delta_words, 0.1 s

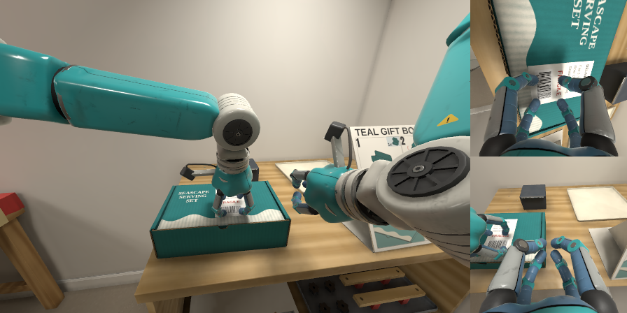R 137 174 271, -9 50 86, 72 62 -29, 14, tips 0 -14 123, 14 0 123, 0 13 123, -14 0 123. L -7 237 313, -2 95 32, -77 -22 60, 44, tips 0 29 123, 30 0 123, 0 -29 123, -29 0 123. Base. Camera 336, 0 35 94, 100 0 0

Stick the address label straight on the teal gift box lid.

R right 0 open 19t500487500i512500500m500513500r488500500 L left 5 up 24 near 1 tipaway 0 open 13t500506500i513500501m500491500r494500500
